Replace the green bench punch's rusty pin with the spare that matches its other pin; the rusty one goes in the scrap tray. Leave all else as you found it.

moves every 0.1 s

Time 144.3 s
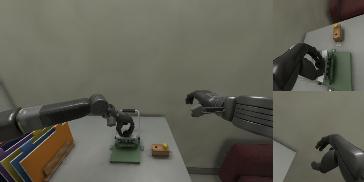C521 R562555337504583556505444583042t515518624i524576625m506575625r490540566l479539560e626533246 L487595342500600501415500448029t514474624i524430626m506430626r489457556l478458551e400545288

L500501499499473500500t501503500i500496500m500498500
L500501499499461500500t500505500i500496500m500496499r500500503l500501501
L500500499500455501500i500498499m501496499r500502506l501502505e513483503
L500499499500453501500m501498499r500501504l501501504
L500499499500449500500r500502506l501501506
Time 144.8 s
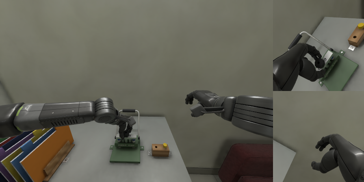C521 R562555337504583556505444583042t515518624i524576625m506575625r490540566l479539560e625532247 L487595342499600499462499408038t515479624i524426625m506425625r490458561l478460554e405537289

L500499499500446500500m500501500
L500499499501443501500l501501504
L501499500501442501500r500500502e555489515
L501499500500442501500e556489511
L500499500500441501500r500500501l500500501
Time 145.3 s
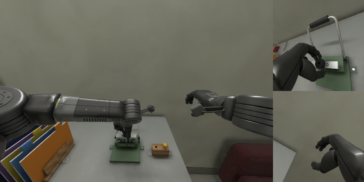C521 R562555337504583556505444583042t515518624i524576625m506575625r490540566l479539560e625532247 L487595342500600500555500417038t515480624i524426625m506426625r490459565l479461559e428530295

L500499499500442501500e551505509
L499501498500443500500e548508507
L499499499500442500500e546507503
L499499500500443500500
L499499499500446501500t500495500i500505500m500505500e539512501
